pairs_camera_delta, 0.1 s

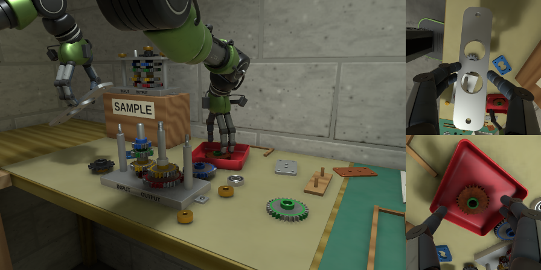R 45 21 816, 2 97 26, 36 24 -90, 98, tips 0 -58 147, 12 57 148, -12 57 148. L -311 -93 733, 4 97 22, 39 -22 89, 47, tips 0 33 145, 12 -29 146, -12 -34 146. Base. Camera 286, -2 -97 -26

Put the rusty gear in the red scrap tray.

R: position x=+0 y=+0 z=+0 grip=+28 thumb thumb_x=+0 thumb_y=-17 thumb_z=-1 index index_x=+0 index_y=+16 index_z=-1 middle middle_x=+0 middle_y=+16 middle_z=-1 | L: position x=+0 y=-1 z=+0 rotation rx=+0.0 ry=+0.1 rz=+0.0 grip=-15 thumb thumb_x=+0 thumb_y=-26 thumb_z=-8 index index_x=+0 index_y=+17 index_z=-5 middle middle_x=+0 middle_y=+27 middle_z=-8 | base forward=+0 left=+0 turn_left=+0.0
